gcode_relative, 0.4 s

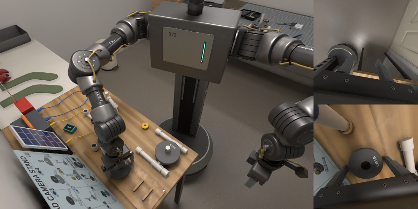R 585 -126 793, 0 0 -100, -87 50 0, 110. L 480 374 944, -1 0 -100, 95 -31 0, 60. Base. Camera 837 186 1587, -61 -29 -73, -41 91 -2

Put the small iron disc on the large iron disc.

T1 G91 G1 X0.1 Y0.6 Z-0.2 A0.0 B0.0 C0.0 S83.2
